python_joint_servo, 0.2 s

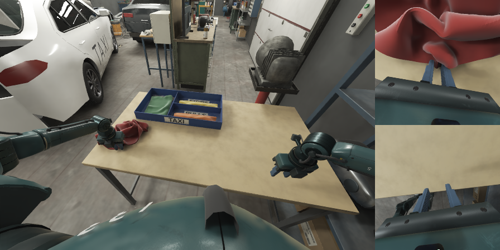R joints 74 65 -100 110 -109 67 45, 412 -304 112, 9 0 -100, 9 -100 1, 40. L joints 51 59 -78 69 75 -57 27, 475 459 15, 11 3 -99, 24 -97 0, 18. Torso joints 497. Base. Head 10 45. Camera 109 13 627, 70 12 -71, 17 -98 0
right.servo_j([1.294, 1.127, -1.743, 1.915, -1.911, 1.162, 0.783])
right.gripper.move(0.040)
left.servo_j([0.888, 1.030, -1.367, 1.213, 1.311, -0.989, 0.470])
left.gripper.move(0.018)
torso.move(0.497)
base.move(0.000, 0.000, 0.000)
head.move(0.174, 0.785)

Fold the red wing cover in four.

right.servo_j([1.295, 1.125, -1.743, 1.914, -1.910, 1.164, 0.783])
left.servo_j([0.884, 1.023, -1.367, 1.192, 1.321, -0.989, 0.452])
left.gripper.move(0.013)
